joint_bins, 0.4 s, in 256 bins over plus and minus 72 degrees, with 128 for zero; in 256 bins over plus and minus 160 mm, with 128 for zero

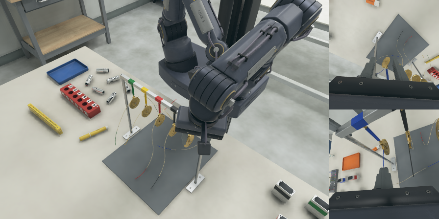R joints -62 46 0 97 -65 33 -61, 397 232 1077, 59 32 -74, 0 -92 -40, 0. L joints 5 29 4 70 -13 88 -147, 509 272 1136, -11 -16 -98, 54 -84 8, 42. Torso joints 576. Base. Camera 845 476 1654, -51 -47 -72, -68 73 0

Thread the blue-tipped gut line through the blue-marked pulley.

128 128 128 127 128 128 127 0 128 129 128 127 128 129 128 97 128 128 128 128
